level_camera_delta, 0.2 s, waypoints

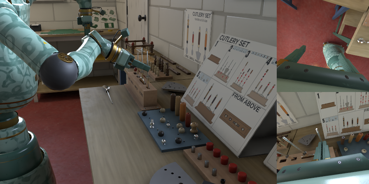R 26 253 1001, 86 47 21, 24 0 -97, 2. L -261 212 1430, 0 100 0, 24 0 -97, 110. Base. Camera 402, 0 33 94, 100 1 0

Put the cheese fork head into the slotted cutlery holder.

R500508500500500501498 L501500500 B500500500
